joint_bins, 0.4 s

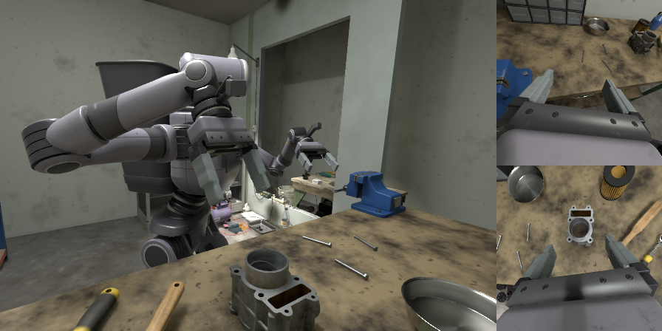R joints 92 116 -61 129 -95 93 46, 283 -530 192, 44 -30 -85, -56 -83 0, 94. L joints 54 18 -44 113 -124 68 7, 467 -42 159, 41 -78 -47, -89 -46 0, 94. Torso joints 339. Camera 361 -907 297, -17 97 -17, 98 18 3

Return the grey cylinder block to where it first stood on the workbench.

done
